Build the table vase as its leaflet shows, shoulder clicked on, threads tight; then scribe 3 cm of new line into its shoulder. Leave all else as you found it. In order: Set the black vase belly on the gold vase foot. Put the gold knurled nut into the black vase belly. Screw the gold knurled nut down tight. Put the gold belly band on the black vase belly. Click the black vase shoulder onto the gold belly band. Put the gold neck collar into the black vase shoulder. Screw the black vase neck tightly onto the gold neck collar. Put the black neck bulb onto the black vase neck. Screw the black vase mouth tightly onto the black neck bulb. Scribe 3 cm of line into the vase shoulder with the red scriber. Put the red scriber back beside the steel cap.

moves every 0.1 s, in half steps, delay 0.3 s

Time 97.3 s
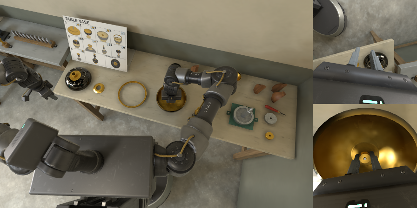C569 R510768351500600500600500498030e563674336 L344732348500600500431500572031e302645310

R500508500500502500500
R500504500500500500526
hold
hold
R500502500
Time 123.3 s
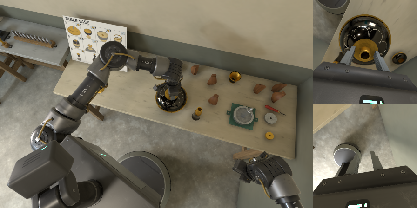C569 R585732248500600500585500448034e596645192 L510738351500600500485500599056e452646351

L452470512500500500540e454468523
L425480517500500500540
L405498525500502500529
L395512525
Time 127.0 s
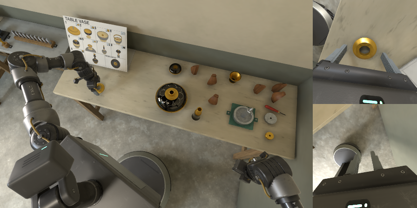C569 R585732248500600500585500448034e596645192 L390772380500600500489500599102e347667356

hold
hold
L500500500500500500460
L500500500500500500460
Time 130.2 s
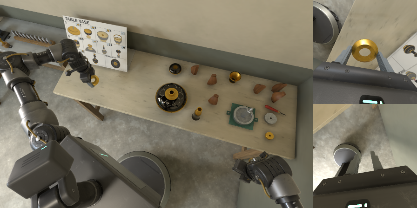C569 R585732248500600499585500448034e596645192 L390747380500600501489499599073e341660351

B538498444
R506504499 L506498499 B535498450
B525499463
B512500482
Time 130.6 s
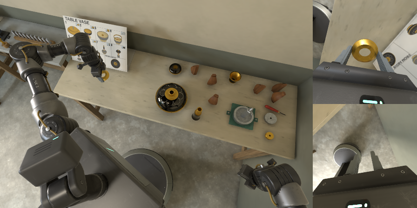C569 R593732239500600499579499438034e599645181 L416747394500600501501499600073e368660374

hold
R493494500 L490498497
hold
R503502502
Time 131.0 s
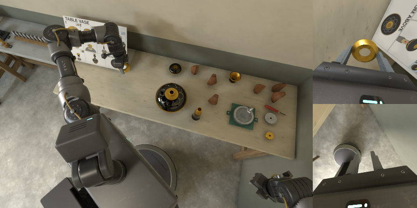C569 R601733233500600499573500432034e599645175 L437747402499600500510500599073e383660384

L504500501
hold
hold
hold
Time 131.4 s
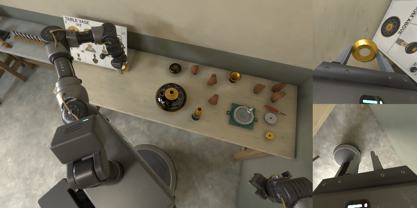C569 R600732233500600499573499432034e599645176 L435747402500600500510500600073e381660384

hold
hold
L505498496
L511494491
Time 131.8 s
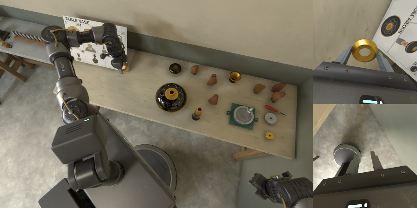C569 R600732233500600499573499432034e599645176 L436747402500600501510499600073e382660384

L527488480
L548482468e537484514
L567476455e555472520
L582472446e572458523
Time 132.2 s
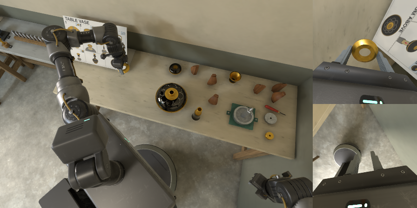C569 R600732233500600499573500432034e599645176 L437747401500600501510499600073e382660384

L586468439e583456521
L589468439e590452519
L586468439498498499500e596452511
L588468440
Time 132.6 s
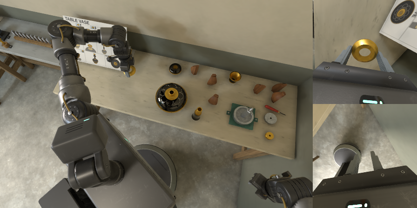C569 R600732233500600499573499432034e599645176 L452742391500600501510499600073e397652389

L588468440
L589468439
L588470438e605460488
L586470439e608452477
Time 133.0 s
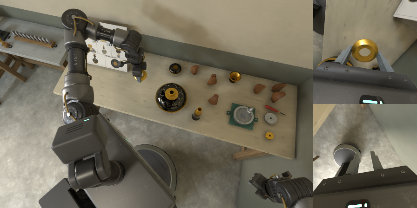C569 R600732233500600499573499432034e599645176 L467736380500600501509499600073e412645390

L588470440499498502500e606458473
L588472440e597470472
L585482441e595482468
L580492445e588490468
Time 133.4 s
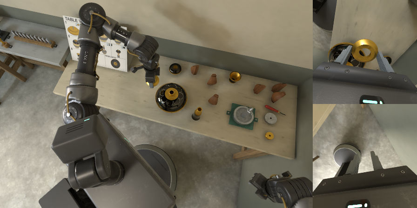C569 R600732233500600499573499432034e599645176 L486730367500600501509499600073e434637388

L565502456e568498475
L545508469
L525508483
L509506494
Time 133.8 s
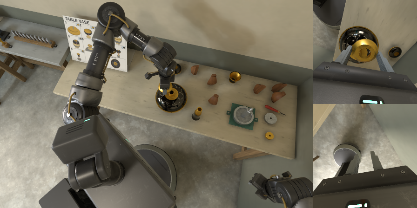C569 R600732233500600499573499432034e599645176 L503726355499600500508500600073e454633382

hold
L498502499
hold
hold
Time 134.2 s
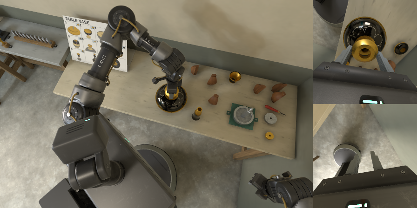C569 R600732233500600499573500432034e599645176 L510728351499600500508500600073e462634379

L500502500
L500504500501500498500
L502512501
L502518501
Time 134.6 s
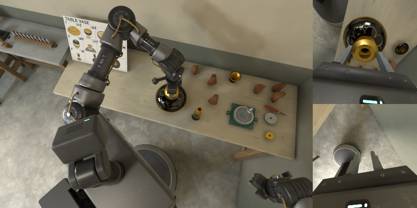C569 R600732233500600499573500432034e599645176 L510728351499600500508500600073e462634379

L502518501
L500516500
L498516499
L498514499
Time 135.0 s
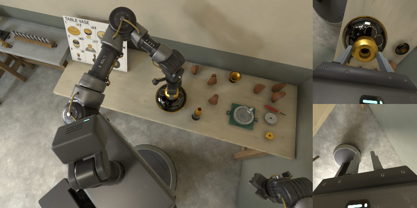C569 R600732233500600499573500432034e599645176 L510730351500600500508500600073e462636379

L500514500
L500516500
L500518500
L499516502
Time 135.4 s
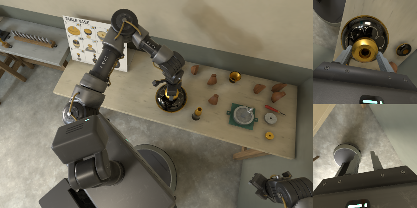C569 R600732233500600499573500432034e599645176 L510734351500600500508500600073e463639380

L499510502
L500506500
hold
L498500499498500499500
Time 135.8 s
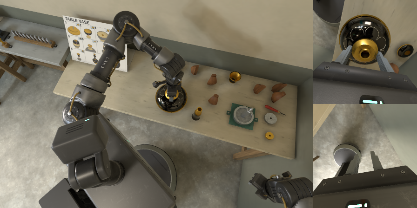C569 R600732233500600499573500432034e599645176 L510737351500600500508500600073e464641380

hold
hold
L500502500500500500527
hold
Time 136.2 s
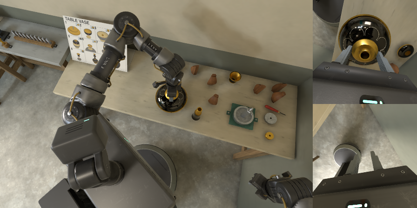C569 R600732233500600500573500432034e599645176 L510738351500600500508500600073e464642380

hold
hold
hold
hold
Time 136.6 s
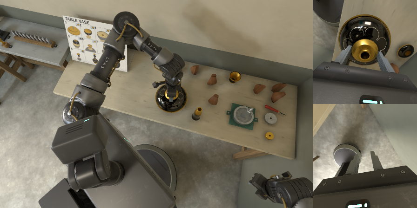C569 R600732233500600500573500432034e599645176 L510738351500600500508500600083e463642380

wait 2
L500496500
L500490500
L501478498
L505468496
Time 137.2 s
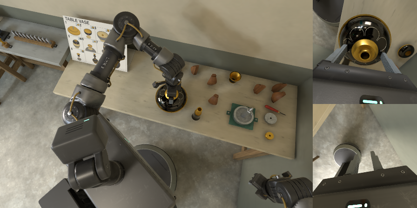C569 R600732233500600499573500432034e599645176 L510738351500600500508500600100e463642380

L519460487500498500500
L536462477500498500474e532470474
L558478465500496500500e555482461
L575494455e570498455
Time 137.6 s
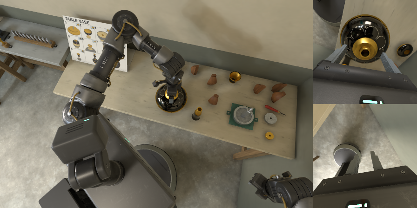C569 R600732233500600499573500432034e599645176 L510734351501600500508500600100e463639380

L584506450500496500500e582512446
L588512448500496500500e581512440
L588514448500496500500
L583514451500496500500
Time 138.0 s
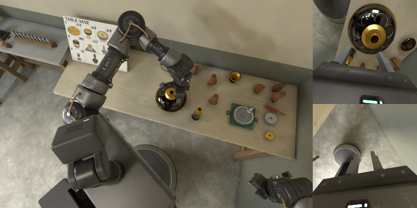C569 R600732233500600499573499432034e599645176 L521729344500600500506500600074e473636373

L571512457501496498500
L555510466
L535506479500498497500
L517502490
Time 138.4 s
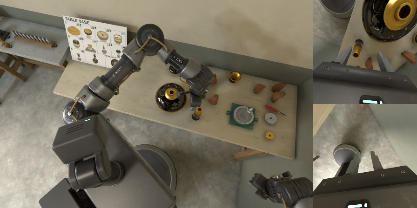C569 R600732233500600499573499432034e599645176 L539732334499600500503500600074e489639360

hold
L500500500
L500500500
hold
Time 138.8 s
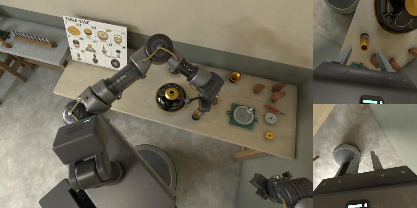C569 R600732233500600500573500432034e599645176 L547733329500600500501500600074e495642353

hold
L500504500
L500512500
L500532497
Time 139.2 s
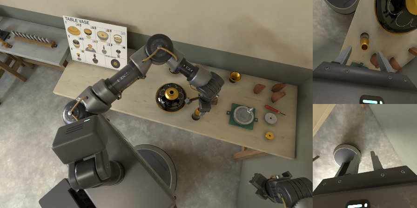C569 R600732233500600499573500432034e599645176 L548733329501600500501500600074e495642353

L501548498
L501562498e512536494
L500566500e513540492
L500568500500500500500
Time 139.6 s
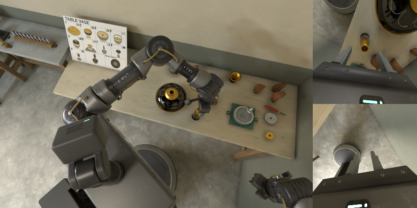C569 R600732233500600500573500432034e599645176 L548739328500600500501500600074e497646353

L500564500
L499556502500500500500
L497542500
L500526500
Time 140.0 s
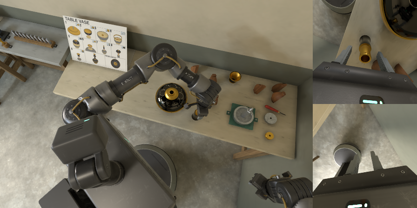C569 R600732233500600500573500432034e599645176 L548751328500600500501500600074e498652352

L500512500
L500504500
hold
L500500500500500500460
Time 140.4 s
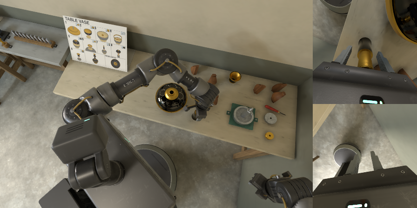C569 R600732233500600499573500432034e599645176 L548759328500600500501500600074e500660351

L500498500500500500460
L500498500500500500460
hold
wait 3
L498500499500500500460
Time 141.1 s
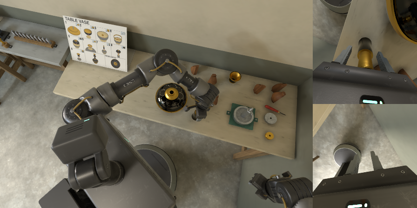C569 R600732233500600499573500432034e599645176 L548759328500600500501500600074e500660351

L498500499500500500460
L500500500500500500490
L500500500500500500490
L500500500500500500490
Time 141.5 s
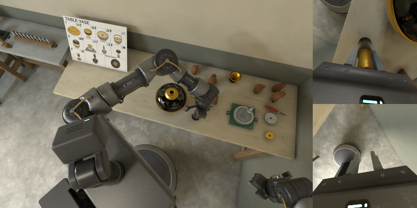C569 R600732233500600499573500432034e599645176 L548759328500600500501500600038e500660351

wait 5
L499496502
L499490502
L499472502
L494454501500498500500
L489430505
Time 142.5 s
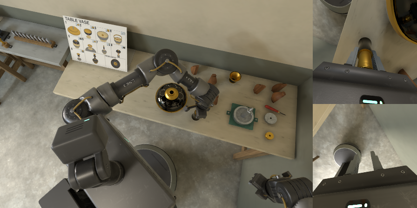C569 R600732233500600499573500432034e599645176 L548759328500600500501500600038e499659351

L483414510500496500500e480436517
L477402515500494500500e469422522
L470400518500494500500
L465400521499492502500
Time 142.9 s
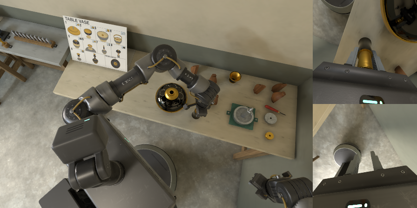C569 R600732233500600499573500432034e599645176 L547751329500600500500500600038e498654353

L460404525499490502500
L448416531500488500500e444430529
L436428537500486500500e434426529
L425442545499482502500e424442536
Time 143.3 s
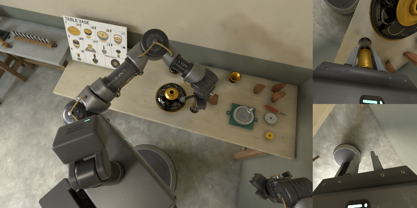C569 R600732233500600499573500432034e599645176 L541731332500600500496500600038e490639359

L417454549499480502500e418464544
L416470550499480502500e419480547
L423482548500482500500
L437496538500486500500
